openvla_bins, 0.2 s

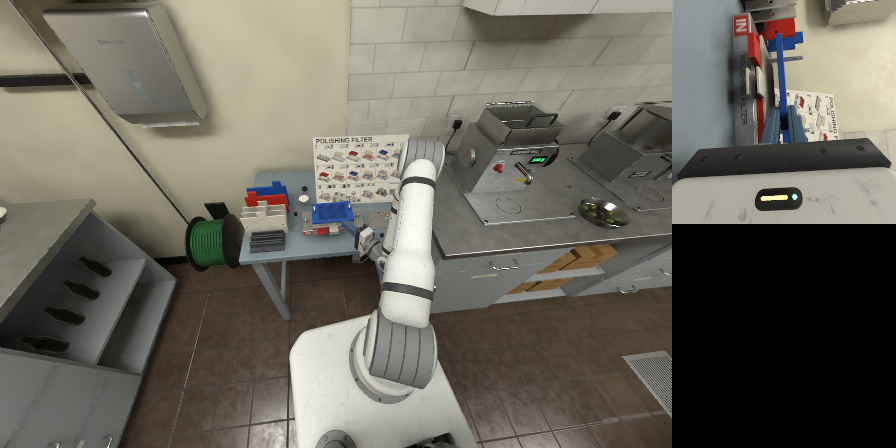R 41 3 894, -66 -57 50, 0 -65 -76, 10. Base. Camera 1620, 0 -64 -77

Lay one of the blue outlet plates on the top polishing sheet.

128 134 135 127 128 128 0 128 128 128
